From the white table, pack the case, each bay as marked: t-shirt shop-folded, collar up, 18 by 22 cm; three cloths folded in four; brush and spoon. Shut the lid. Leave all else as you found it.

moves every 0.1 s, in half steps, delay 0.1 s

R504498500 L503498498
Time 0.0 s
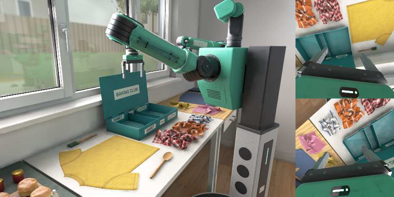C514 R568540616500600500417500445110e654499650 L483539543500600500417500444110e479480450

E500510
E500535
E500568
E500598
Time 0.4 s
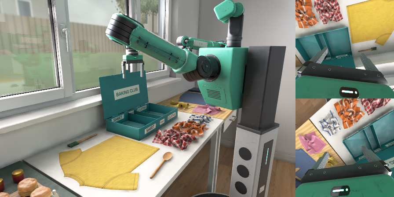C514 R568540616500600500417500445110e654499650 L483539543500600500417500444110e479480450

E500614
E500614
E500594
E500560
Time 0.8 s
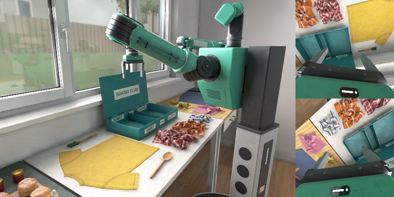C514 R568540616500600500417500445110e654499650 L483539543500600500417500444110e479480450

hold
hold
hold
hold
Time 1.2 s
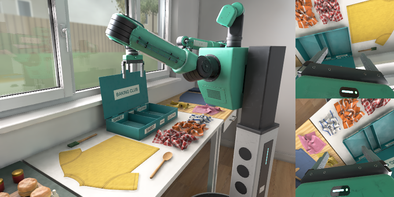C514 R568540616500600500417500445110e654499650 L483539543500600500417500444110e479480450

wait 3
B499504502
B497512506
R500498496 L501498497 B494521511
B492530516
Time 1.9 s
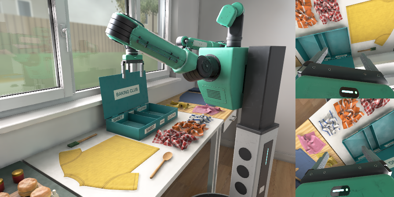C514 R565540614500600500417500444110e648499647 L481539540500600500418499443110e476480444

B490539520
B487546524
B485553527
B484557530
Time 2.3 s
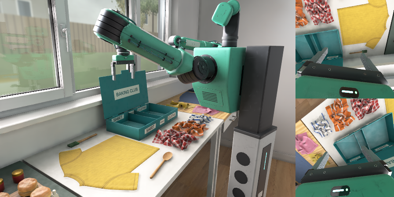C514 R548540598500600500421500439110e632499637 L469539520500600500421500439110e470480426

B483561533
B481564534
B481566534
B481567535
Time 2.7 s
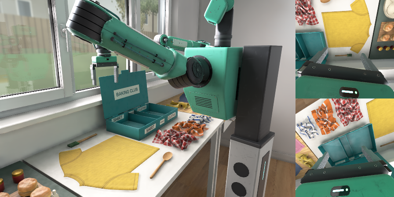C514 R519540564500600500428500431110e594499610 L448539478500600500428500431110e459480380

B481565535
B482562533
B483559531
B485555529
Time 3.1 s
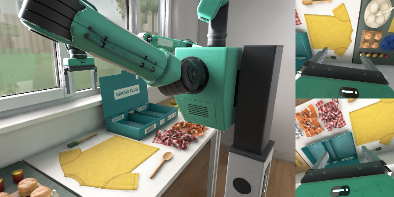C514 R495540530500600500435500424110e565499584 L433539437500600500436500424110e455480342

B487548526
B489541522
B491534518
B493525513
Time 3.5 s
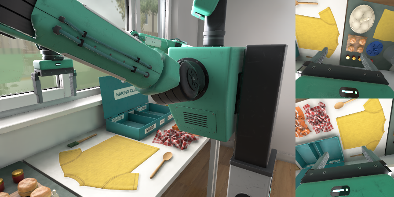C514 R479540504500600500441500419110e547499565 L425540407500600500441500419110e454480317

B495516508
B498506503
hold
hold
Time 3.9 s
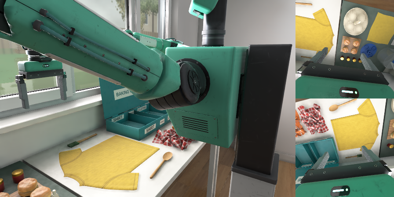C514 R476540497500600500443500418110e544499561 L423539398500600500443500418110e454480311

hold
hold
hold
hold
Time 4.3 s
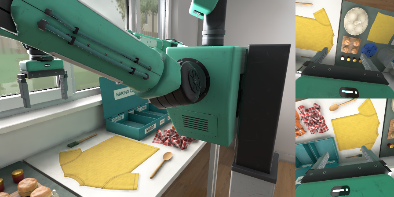C514 R476540497500600500443500418110e543499561 L423539399500600500443500418110e454480310

hold
hold
hold
E498500
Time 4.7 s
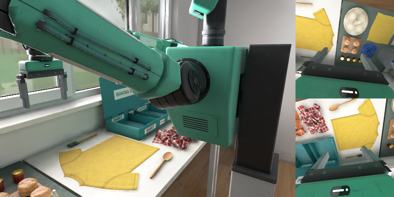C514 R476540498500600500443500418110e543499561 L423539399500600500443500418110e454480311

E483493
E455481
E426469
E411462
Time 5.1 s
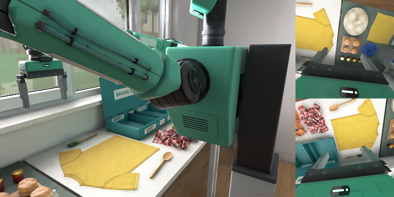C514 R476540497500600500443500418110e543499561 L423539399500600500443500418110e454480310

E417465
E443476
hold
hold
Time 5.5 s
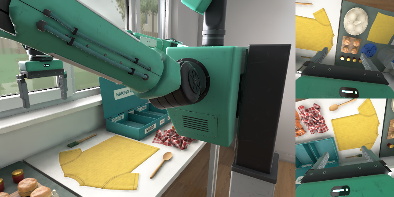C514 R476540497500600500443500418110e543499561 L423539399500600500443500418110e454480310

hold
hold
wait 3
R503500498
R504502492494502499500
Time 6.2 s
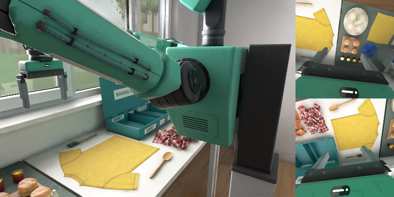C514 R476540497500600500443500418110e543499561 L423539399500600500443500418110e454480310

R506508481489504498500e502504503
R509512471482508498500e501506502
R511514460476510497500e502510503
R512516450472514495500e503512505
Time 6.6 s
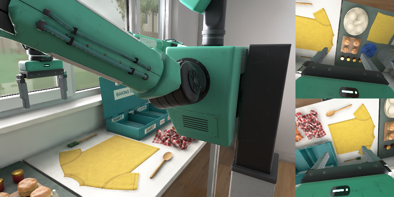C514 R477543492501599490439493421110e544500561 L423539399500600500443500418110e454480310

R512514440465518492500e500516503
R514510432459522490500e505518507
R514506426455526488500e505520507
R514500419451532483500e506524508
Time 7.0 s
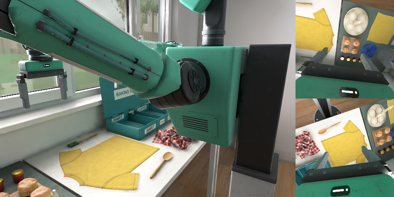C514 R479546476505591459425476438110e545503563 L423539399500600500443500418110e454480310

R512492416445536477500e505526507
R505482421443542471500e509526509
R497472426442548465500e509528509
R487464433439554458500e514528512
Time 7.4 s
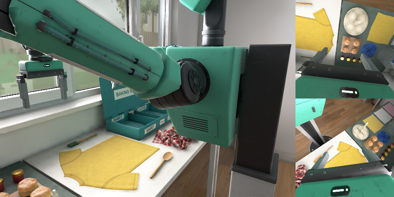C514 R480542459503566425406476475110e547508564 L423539399500600500443500418110e454480310

R477462446438558453500e512534511
R462464463438564446500e515534511
R451472483439566440500e518534512
R439482504440568435500e517534510
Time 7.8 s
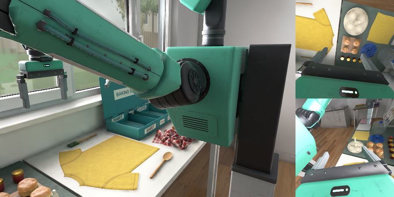C514 R472535450481529406404516524110e550514566 L423539399500600500443500418110e454481311

R433500523442568428500e513536508
R430524539445572424500e515536507
R436548555448572422500e517534510
R446578569451572420500e517534507 Le499500506
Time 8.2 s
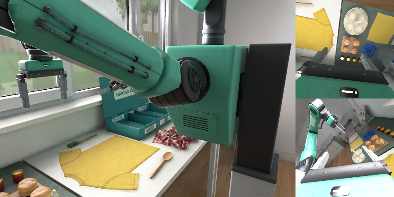C514 R456540458444513418452575545110e553521568 L423539399500600500443500418110e454480310

R460598579456572419500e516528506
R483620580460572418500
R506632581466572419500
R532640578471568420500
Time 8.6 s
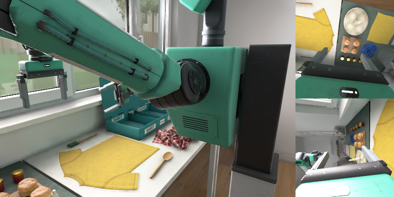C514 R451565475421535450527593523110e557527570 L423539399500600500443500418110e454480311

R558642572478564423500e514518502
R579638564483560424500e514520502
R595628556488556428500e514522502
R608614546494552431500
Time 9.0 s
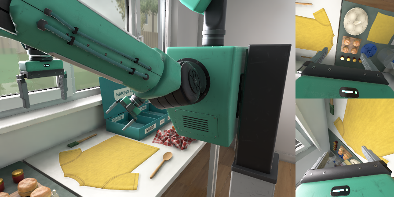C514 R467596489435573476576563486110e561532571 L423539399500600500443500418110e454480311

R614596540499548435500
R616580534502542440500
R613562526504534446500
R604546520504528453500e510514500
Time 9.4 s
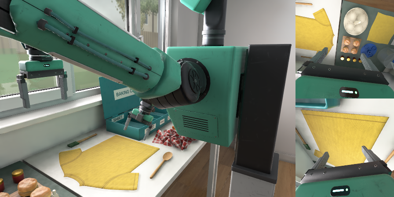C514 R491614497469595492587525458110e564535571 L423539399500600500443500418110e454480311

R591534515506524459500
R578524511506520467500
R565516509505514472500
R548508506503510481500
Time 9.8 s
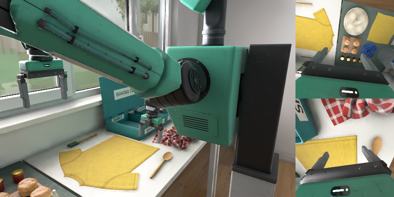C514 R509620500494600499583504445110e565537571 L423539399500600500443500418110e454480311

R531504503504506488500
R516502501
R506500501500500497500
hold
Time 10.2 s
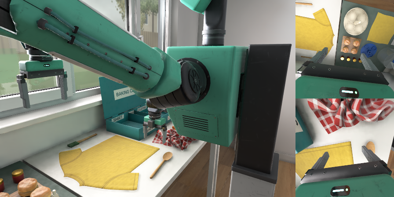C514 R513621500500600500582500443110e565537571 L423539399500600500443500418110e454480311

hold
hold
hold
hold
R503498500
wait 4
L502502496
L499506488
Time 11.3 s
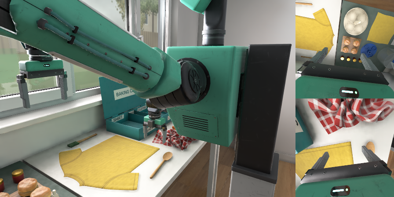C514 R513621500500600500582500443110e565537571 L423539399500600500443500418110e454480311

L496512481
L496518473500498500500e507514485
L494526467e510516483
L496534463e510524479
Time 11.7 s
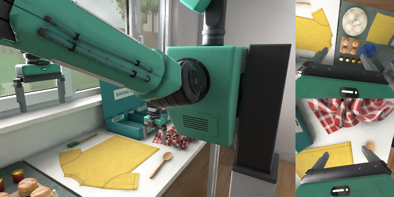C514 R513621500500600500582500443110e565537571 L422542395500600500444500417110e455483308

L497540461499500498500e509532474
L499548460e509538474
L502556457499502496500e511544473
L507564461499504496500e509548474
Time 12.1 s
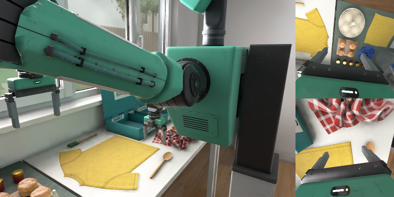C514 R513621500500600500582500443110e566537571 L421553385501600500444501417110e458494300

L513572466501506494500e507558475
L519576475501510494500e503562481
L525582483501512494500e500572486
L533586494503516493500e498578490
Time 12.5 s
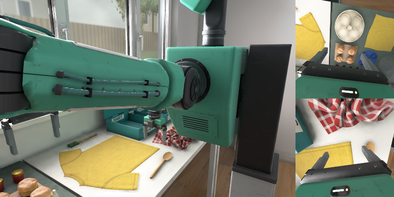C514 R513621500500600500582500443110e565537571 L423570379506600501439504421110e459508294

L539588507504520492500e494586495
L545588520504524492500
L552586532505528494500e485598513
L557582543505532494500e480592521
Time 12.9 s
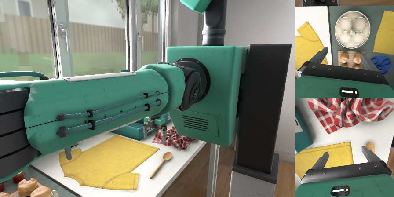C514 R513621500500600500582500443110e565537571 L431590382513599502427511432110e458526295

L558574555507534495500e474586533
L565568565508538497500e469582543
L567560568506542498500e466576548
L569552567507544500500e464566557
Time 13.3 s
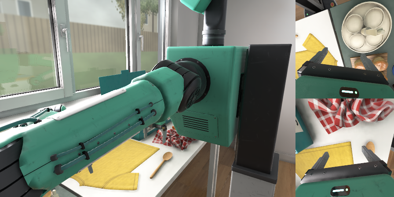C514 R513621500500600500582500443110e565537571 L444607394516599503412516455110e451544303

L569544567507544503500e462554561
L567538565507546503500e461548566
L566530559506546505500e460538569
L564526553506544505500e462528571
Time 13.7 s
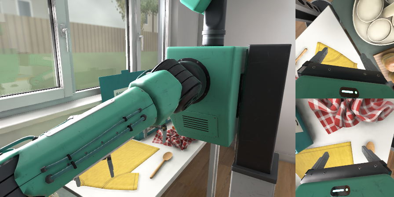C514 R513621500500600500582500443110e565537571 L458617409516599502402516489110e443554317

L559520546505544507500e463522570
L552516539505544507500e467514567
L547514533504540509500e468508566
L543510526504536509500e470500562
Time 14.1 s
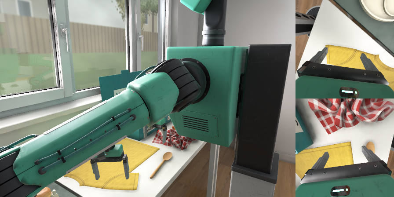C514 R513621500500600500582500443110e565537571 L470621418510599500403510522110e435558332

L537508521503534508500e475498559
L530506515500530507500e478496552
L525506512500528507500e480496545
L520504508502524506500e485492538
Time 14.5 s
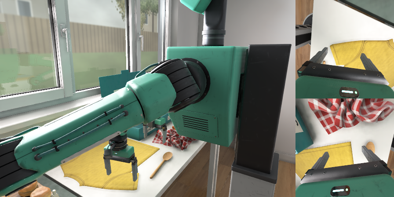C514 R513621500500600500582500443110e565537571 L477623423504600500411504546110e430557344

L515502504501518504500e488492528
L511500502501512504500e492494523
L508500501500508503500e494498516
hold
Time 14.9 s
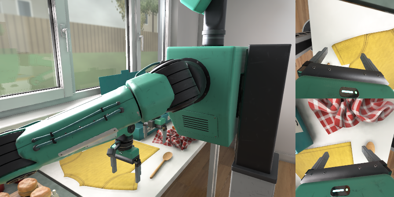C514 R513621500500600500582500443110e565537571 L480624424500600500417500556110e428556349

R502498499
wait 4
L503498498
hold
hold
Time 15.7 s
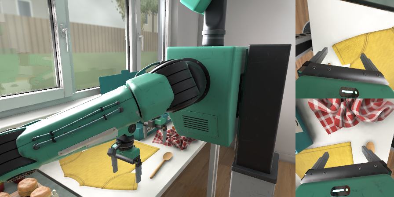C514 R513621500500600500582500443110e565537571 L480624424500600500418500557110e428556349

hold
R502504499500500500487 L505502497500500500487
R503508498498500501465 L509504496501500502465
R502514496 L511506495
R503516498500500500460 L513510494500502500460
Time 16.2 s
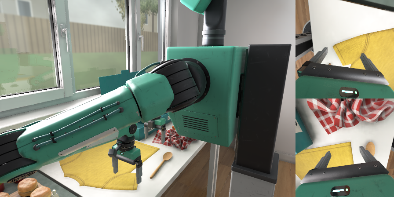C514 R513622500500600500582500443076e566538571 L481625424500600500418500557110e429557349

R503520498500500500468 L514514492500502500460
R502524496501500502476 L513516494500500500460
R502526496 L511518495502500499460
R503524498 L508518497502500499470
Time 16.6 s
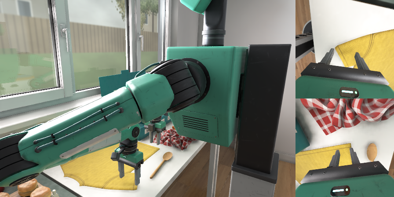C514 R513627500500600500582500443030e565542570 L484628422500600500418500558049e430560348

R502522499 L505518497500500500500
R502520499 L505516497
R502514499 L503512498
R500510500 L502508499
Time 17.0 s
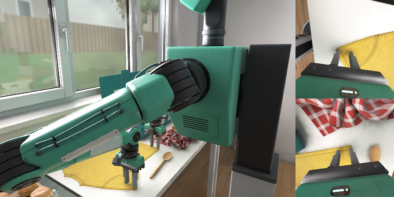C514 R513632500500600500582500443030e565544570 L485632422500600500418500558030e431561348

L502504499
R502500499
hold
hold
R502500499 L500500500
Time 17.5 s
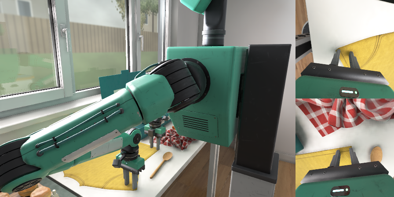C514 R513633500500600500582500443030e565545570 L485633422500600500418500558030e431562348

R502502499 L500502500
R502504499 L502504499
R502504499
R502504499 L502504499
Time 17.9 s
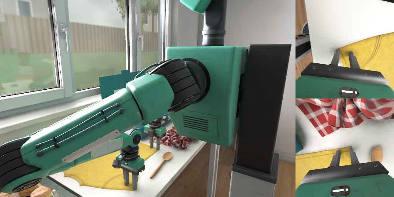C514 R513634500499600500582501443030e565545570 L485634422500600500418500558030e431562348

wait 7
R500502500499500498494 L500502500500500500495
hold
R498504501500500500497 L498504501500500500496
R498504501 L497504502
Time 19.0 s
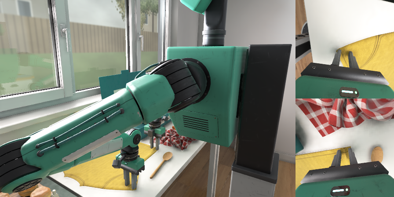C514 R513634500500600500582500443022e564545569 L484634422500600500418500558021e431562348

R500504503500500500495 L497504502500500500496
R498504504 L497502502
R497504502500502500497 L497502502500500500495
R497504502 L495504503
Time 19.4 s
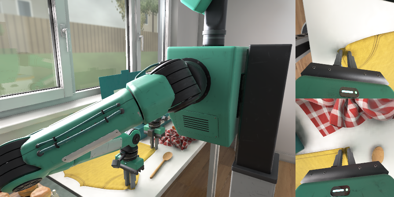C514 R512634500500600500582501443014e564545569 L484634422500600501418500558013e431562348

R498504504500500500496 L497504502498500501497
R496504505 L497504502
R498502504500500500497 L497502502500500500497
R498504504 L495504503
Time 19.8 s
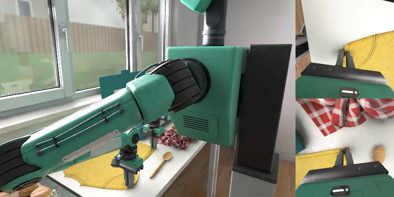C514 R511634501500600500582500443005e564545569 L483634423500600500418500558004e431561349

R497504502 L496504501501500502495
R497504502
hold
R500504503
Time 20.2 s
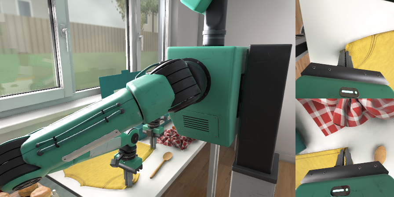C514 R511634501500600500582500443005e564545569 L482634424500600501418500558002e431561349

L498504501
hold
hold
hold
R500500503499500498500 L497492500499500498500
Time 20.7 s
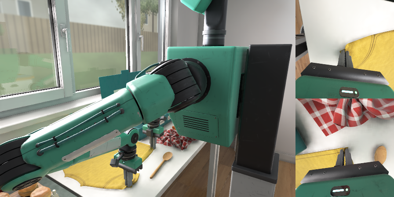C514 R511634501500600500582500443005e564545569 L482634424500600501418500558002e431561349

R500496503498500497500 L494482502497500495500
R498494501 L493474505497500495500
R498492501498500497500 L492470506495500496500
R498490501 L490470507494500495500
